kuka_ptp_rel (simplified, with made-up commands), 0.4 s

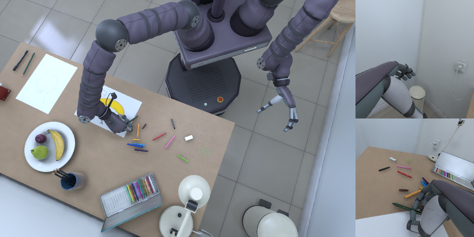R joints 60 39 -7 85 43 58 -103, 328 -580 10, -10 32 -94, 97 26 -2, 0, tips 17 31 122, 17 49 123, 7 35 72, -9 34 63, -22 33 57. L joints -30 36 -9 139 21 -60 29, 558 41 180, 52 -54 -67, -84 -46 -28, 114, tips 15 24 137, 21 -109 141, 4 -109 141, -13 -110 136, -28 -111 118. Torso joints 522. Camera 653 -418 1102, -24 7 -97, 31 95 -1

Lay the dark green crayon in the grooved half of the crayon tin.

R: PTP_REL {A1 -0.18, A2 -0.79, A3 -0.08, A4 0.24, A5 -0.26, A6 0.37, A7 0.50}
